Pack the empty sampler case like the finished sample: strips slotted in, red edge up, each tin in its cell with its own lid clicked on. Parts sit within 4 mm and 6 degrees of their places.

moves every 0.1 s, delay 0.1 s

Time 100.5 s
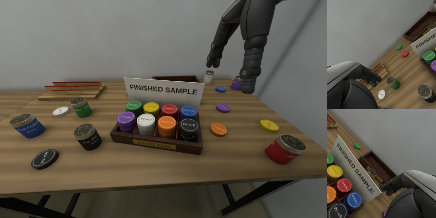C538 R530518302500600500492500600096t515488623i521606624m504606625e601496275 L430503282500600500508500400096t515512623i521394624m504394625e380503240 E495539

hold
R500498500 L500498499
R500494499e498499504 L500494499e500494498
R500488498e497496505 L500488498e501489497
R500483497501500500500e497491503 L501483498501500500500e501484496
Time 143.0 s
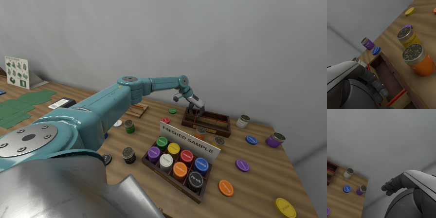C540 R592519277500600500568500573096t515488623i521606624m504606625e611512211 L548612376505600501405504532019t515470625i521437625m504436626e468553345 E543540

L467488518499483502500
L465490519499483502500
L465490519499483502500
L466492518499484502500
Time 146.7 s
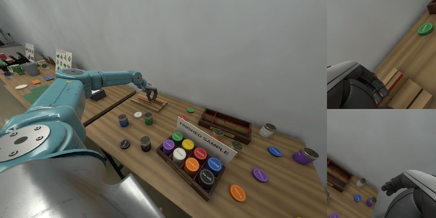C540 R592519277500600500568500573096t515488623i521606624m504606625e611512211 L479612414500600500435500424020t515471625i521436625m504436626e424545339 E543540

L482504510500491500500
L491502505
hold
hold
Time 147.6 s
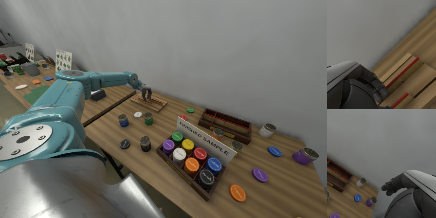C540 R592519277500600500568500573096t515488623i521606624m504606625e611512211 L471615419500600500446500416020t515471625i521436625m504436626e423546339 E543540

L499509500
L499509500
L500508500
L500508499t500495500i500503500m500504500
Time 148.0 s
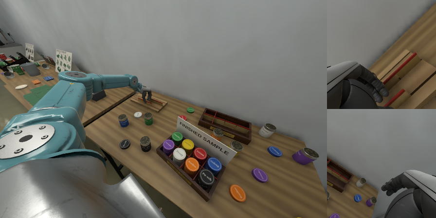C540 R592519277500600500568500573096t515488623i521606624m504606625e611512211 L470619419500600500446500416020t515471625i521436625m504436626e425548339 E543540

L500509500t500493500i500505500m500506500
L500508500m500506500
L500505500t500494500i500505500m500506500
Lt500494499i500505500m500506499
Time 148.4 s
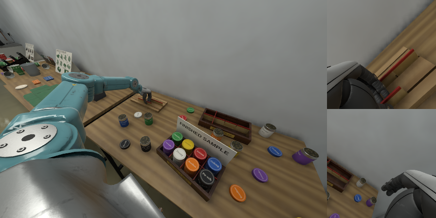C540 R592519277500600500568500573096t515488623i521606624m504606625e611512211 L470622419500600500446500416009t515465625i521440625m504441626e425549339 E543540

Lt500494500i500505500m500506500
Lt500495500i500505500m500505500
Lt500499500i500505500m500500499
Lt500493497i499503498m500502498
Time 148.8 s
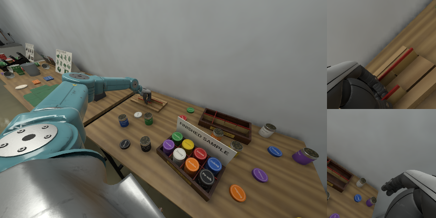C540 R592519277500600500568500573096t515488623i521606624m504606625e611512211 L470622419500600500446500416000t515461626i522445626m504446627e425549339 E543540

Lt501488495i499505497m501504497
L500500500t502484494i499507497m501505498
L500495500i499508497
L500489500m500506498
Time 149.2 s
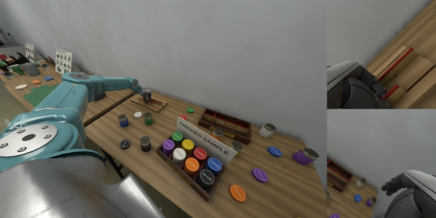C540 R592519277500600500568500573096t515488623i521606624m504606625e611512211 L470622418500600500446500416000t515459624i521446625m505446625e425549339 E543540

L500487500
L500486500
L500487500
L500488500
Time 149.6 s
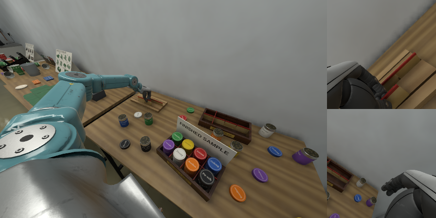C540 R592519277500600500568500573096t515488623i521606624m504606625e611512211 L470618418500600500446500416000t515459624i520446625m504446626e424547339 E543540

hold
L500497500
hold
hold
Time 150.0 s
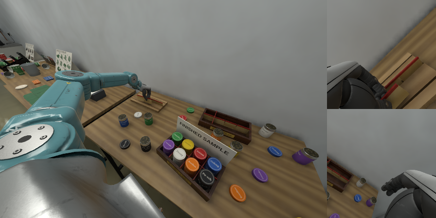C540 R592519277500600500568500573096t515488623i521606624m504606625e611512211 L470614418500600500446500416000t515459624i520446625m504447626e423546338 E543540

hold
L505498497500503500500
L511494493500507500500
L518490489501512500500e500494501
L523488486500516500500
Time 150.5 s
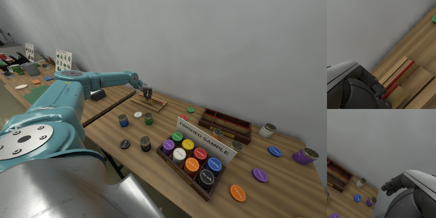C540 R592519277500600500568500573096t515488623i521606624m504606625e611512211 L475612416500600500438500422000t515459624i520446625m504447626e423545338 E543540

L526486485500518500500
L526486484500518500500
L526486484500518500500
L524487485500516500500
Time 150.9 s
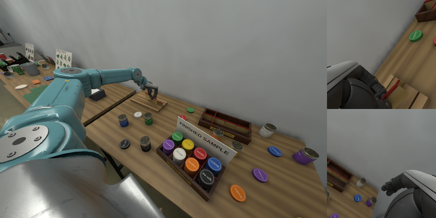C540 R592519277500600500568500573096t515488623i521606624m504606625e611512211 L484607410500600501422500437000t515459624i520446625m504447626e424544339 E543540

L519490488500513500500
L513493492499509500500t501486495
L506497496499505500500
hold
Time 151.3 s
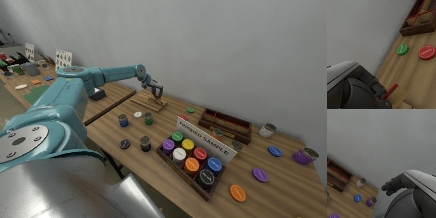C540 R592519277500600500568500573096t515488623i521606624m504606625e611512211 L491603406500600500413500452000t515459624i520446625m504447626e426544340 E543540

L500500500
hold
hold
B502497496
B509487485
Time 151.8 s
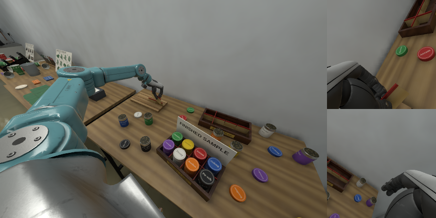C540 R592519277500600500568500573096t515488623i521606624m504606625e612512211 L491603406500600500412500452000t515459624i520446625m504447626e427544340 E543540

B517473471
B524461459
B527456453
B526457455
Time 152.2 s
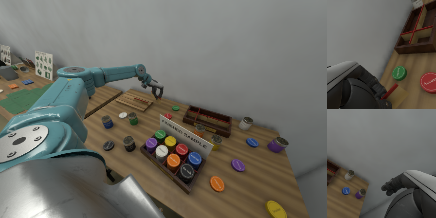C540 R592519277500600500568500573096t515488623i521606624m504606625e608512214 L491603406500600500412500452000t515459624i520446625m504447626e421544339 E543540

B522465462
B515477474
B506490489
hold
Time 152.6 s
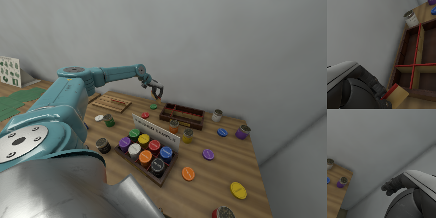C539 R592520277499600500568500573096t515488623i521606624m504606625e609512212 L491603406499600500412499452000t515459624i520446625m504447626e424543340 E543540

hold
hold
hold
hold
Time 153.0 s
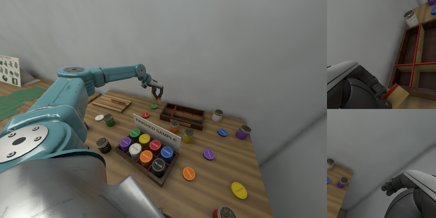C540 R592519277500600500568500573096t515488623i521606624m504606625e611512211 L491603406500600500412500452000t515459624i520446625m504447626e426544340 E543540

hold
L500500500
hold
hold
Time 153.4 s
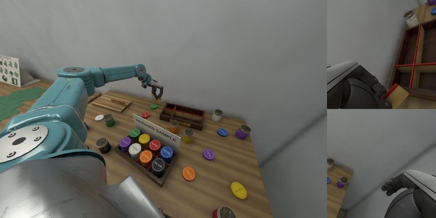C540 R592519277500600500568500573096t515488623i521606624m504606625e611512211 L491603406500600500412500452000t515459624i520446625m504447626e426544340 E543540

hold
Lt500487495i500507497m500505497 E495508
E480529
E464554
E455566
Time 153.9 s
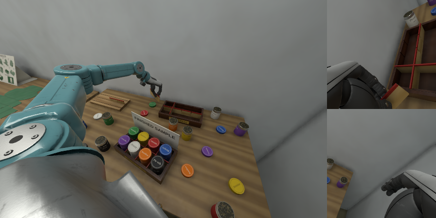C543 R590518282500600500565500576096t515488623i521606624m504606625e612511217 L484602406500600500414500448000t515459624i521446625m504447625e422542337 E540544

E462556
hold
hold
hold
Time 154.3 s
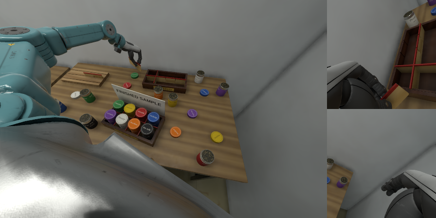C556 R581514297500600500553500585096t515488623i521606624m504606625e613507236 L458598404500600500423500436000t515459624i521446625m504447625e407539327 E532556

hold
hold
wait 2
L507500497500504500500
L514500495501509499500
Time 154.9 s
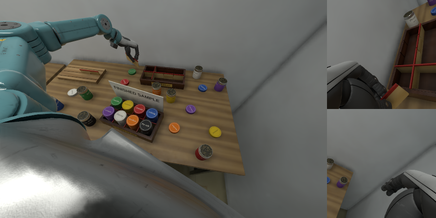C557 R581514298500600500552500586096t515488623i521606624m504606625e613507237 L457598404500600500423500436000t515459624i521446625m504447625e406538327 E531557

L523500492501514499500
L527500490501517499500
L531500488501519499500
L532500488501520499500
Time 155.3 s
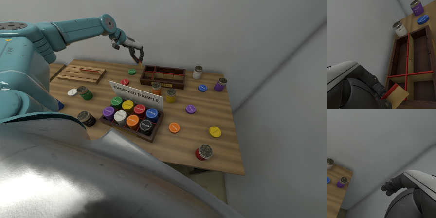C557 R581514298500600500552500585096t515488623i521606624m504606625e613507237 L465598401501600501413501450000t515459624i521446625m504447625e409539329 E531557

L532499488501520498500
L531500488501519498500
L531500488501519499500
L532500488501520499500e523501510
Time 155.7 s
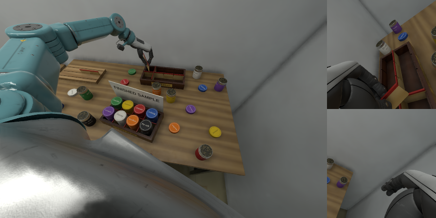C557 R581514298500600500552500585096t515488623i521606624m504606625e613507237 L478598396504600502403504477000t515459624i521446625m504447625e415541332 E531557

L532501488500520499500
L531501489501519499500
L528503490501519498500
L524507491501517498500
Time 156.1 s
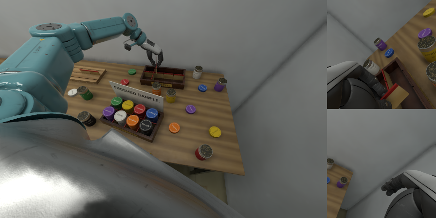C557 R581514298500600500552500585096t515488623i521606624m504606625e613507237 L493598390506600502401506509000t515459624i521446625m504447625e428543337 E531557

L517513494500511499500
L510518496
L504513499
hold
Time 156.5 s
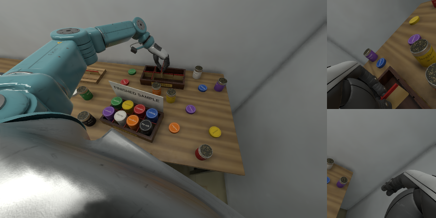C557 R581514298500600500552500585096t515488623i521606624m504606625e613507237 L499603388507600501403507522000t515459624i521446625m504447625e434546338 E531557

hold
hold
L499501500
L500502500500501500500
L500504499
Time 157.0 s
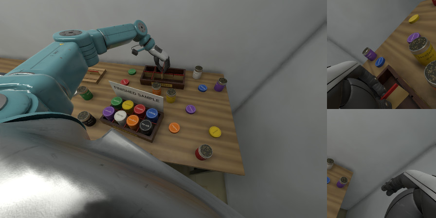C557 R581514298500600500552500586096t515488623i521606624m504606625e613507237 L499605388507600501403507522000t515459624i521446625m504447625e434547338 E531557

L500505499
L500506500
L500506500
L500504500
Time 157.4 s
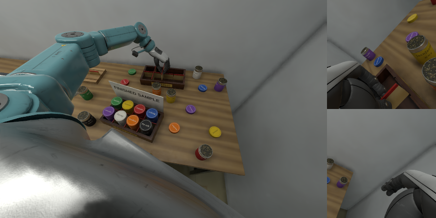C557 R581514298500600500552500585096t515488623i521606624m504606625e613507237 L500607388507600501403507523000t515459624i521446625m504447625e435548338 E531557

hold
hold
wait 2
L501501500500500501500
hold
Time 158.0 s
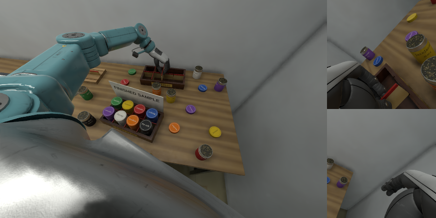C557 R581514298500600500552500585096t515488623i521606624m504606625e613507237 L499607388507600501403507522000t515459624i521446625m504447625e435548338 E531557

hold
hold
L500501500
L500502500
L500503500
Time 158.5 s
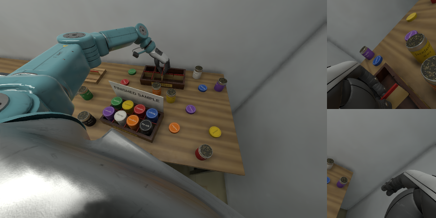C557 R581514298500600500552500586096t515488623i521606624m504606625e613507237 L500608388507600501403506522000t515459624i521446625m504447625e436549338 E531557

L500503500
hold
hold
hold
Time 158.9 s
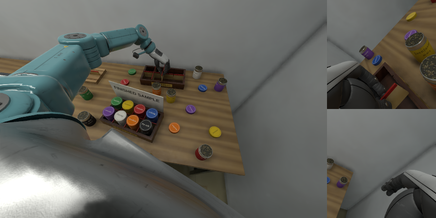C556 R581514298500600500552500586096t515488623i521606624m504606625e613507237 L500609388507600501403506522000t515459624i521446625m504446625e436549338 E531557

L500499500
L500498501499500500500
L500498501
L501499501498500500500
L500499501498499500500
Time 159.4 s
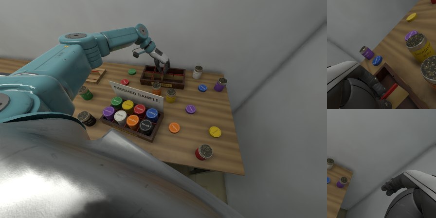C557 R581514298500600500552500585096t515488623i521606624m504606625e613507237 L500608388507600500403506522000t515459624i521446625m504447625e437549338 E531557

hold
L500500500499500500500
L500500500
hold
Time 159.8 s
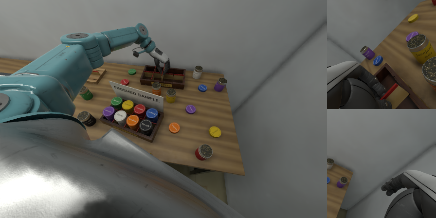C557 R581514298500600500552500586096t515488623i521606624m504606625e613507237 L500608388507600498403507522000t515459624i521446625m504447625e438549339 E531557

hold
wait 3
L500501500501500500500
L500501500502500500500
L500502499
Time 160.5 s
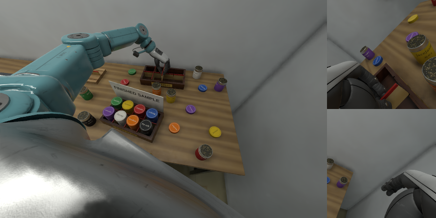C557 R581514298500600500552500586096t515488623i521606624m504606625e613507237 L500608388507600498403507522000t515459624i521446625m504447625e438549338 E531557

L500502499501500500500
L500501500501500500500
hold
L499500500
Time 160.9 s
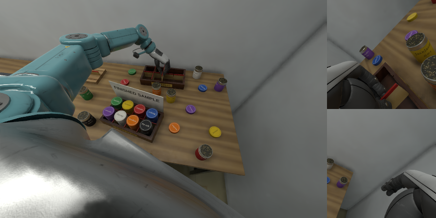C557 R581514298500600500552500586096t515488623i521606624m504606625e613507237 L500609388507600500403506522000t515459624i521446625m504447625e437549338 E531557

hold
hold
hold
L500504500
L500508500e501500500
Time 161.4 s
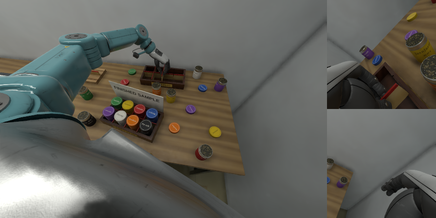C557 R581514298500600500552500585096t515488623i521606624m504606625e613507237 L500609388507600500403506522000t515459624i521446625m504447625e436549338 E531557

L500509500
L500508500
L500505499
hold
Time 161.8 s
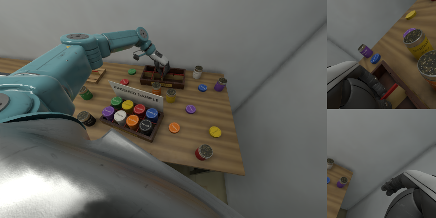C557 R581514298500600500552500585096t515488623i521606624m504606625e613507237 L499612388507600500403506522000t515459624i521446625m504447625e437550338 E531557

L500501500
hold
L500500500
L500501500
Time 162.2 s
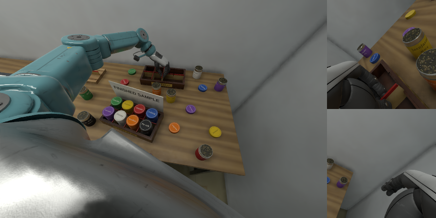C557 R581514298500600500552500586096t515488623i521606624m504606625e613507237 L500612388507600500403506522000t515459624i521446625m504447625e437550338 E531557

L500504500
L500507500
L500508500
L500507500t500494498i500504499m500502499
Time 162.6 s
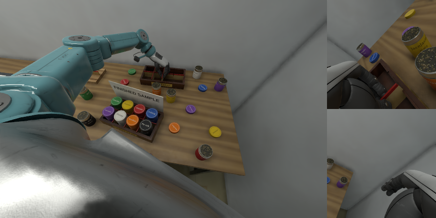C557 R581514298500600500552500586096t515488623i521606624m504606625e613507237 L500614388507600500403506522000t515459624i521446625m504447625e438551338 E531557

L500507500t500501500i500501500m500501500
L500505500i500499500m500499500
L500503500t500501500i500498500m500498500
Lt500501500i500497500m500497500
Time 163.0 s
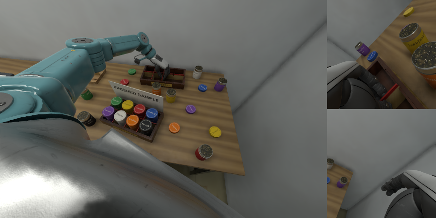C557 R581514298500600500552500586096t515488623i521606624m504606625e613507237 L500617388507600500403506522001t515461625i521445625m504446626e439552338 E531557

Lt500502500i500497500m500497500
Lt500508500i500493500m500493500
Li500495500
hold
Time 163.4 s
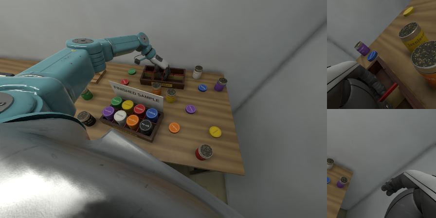C557 R581514298500600500552500585096t515488623i521606624m504606625e613507237 L500617388507600500403506522008t515464625i521441625m503442625e439552338 E531557

hold
L499489500m501499500
L498478500500499500500t500502500i500498500m501498500
L490471501500496500500
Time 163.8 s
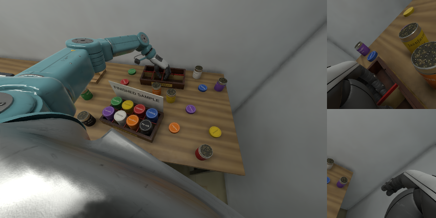C557 R581514298500600500552500585096t515488623i521606624m504606625e613507237 L499614388507600500403506522017t515469625i521437625m504437625e437550338 E531557

L479472502500492500500m500499500
L468482504500487500500
L460493504499483500500e460489488
L456499505499482500500
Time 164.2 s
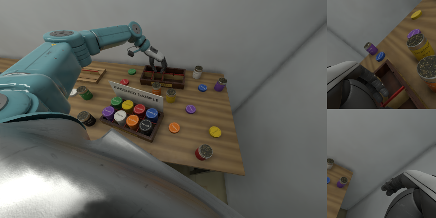C556 R581514298500600500552500586096t515488623i521606624m504606625e613507237 L492605389506600502401506511020t515471625i521436625m504436626e426546336 E531557

L454500505499481500500
L454502505499481501500
L454502505499482501500
L454502505499482501500
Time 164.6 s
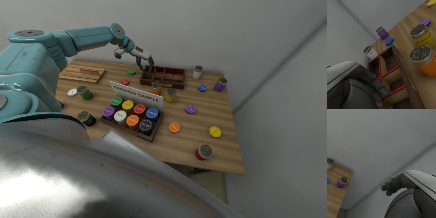C557 R581514298500600500552500586096t515488623i521606624m504606625e613507237 L470605391505600502402505480020t515471625i521436625m504436626e408543328 E531557

L454501505499481501500
L454501505499481501500
L455501505500481500500
L454502505500482500500
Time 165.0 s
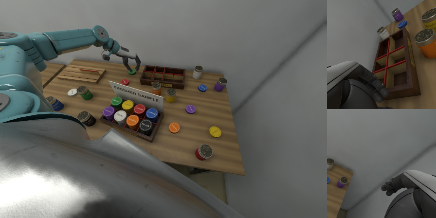C557 R581514298500600500552500586096t515488623i521606624m504606625e613507237 L451606393504600502411504455020t515471625i521436625m504436626e398542320 E531557

L454502505499482501500
L454501505499481501500
L454501505499481501500
L454502505499481501500
